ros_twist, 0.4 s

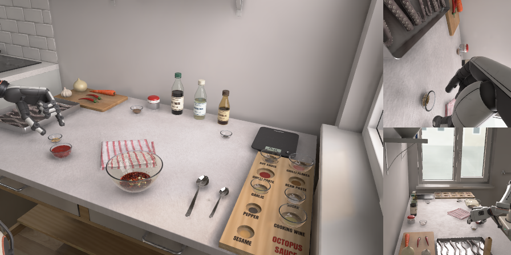R 553 394 66, 1 -70 -71, 100 0 1, 40, tips 21 24 177, 21 108 178, 9 62 106, -14 57 94, -30 56 85. Base. Camera -87 -526 568, 81 40 -44, 46 -88 5

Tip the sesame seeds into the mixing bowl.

twist: {linear: {x: -0.004, y: 0.016, z: 0.000}, angular: {x: 0.00, y: 0.00, z: 0.00}}
gripper: {position: 0.040}
thumb: {thumb_x: 0.000, thumb_y: 0.000, thumb_z: 0.000}
index: {index_x: 0.000, index_y: 0.000, index_z: 0.000}
middle: {middle_x: 0.000, middle_y: 0.000, middle_z: 0.000}
ring: {ring_x: 0.000, ring_y: 0.000, ring_z: 0.000}
little: {little_x: 0.000, little_y: 0.000, little_z: 0.000}
cmd_vel: {linear: {x: 0.000, y: 0.000}, angular: {z: 0.000}}
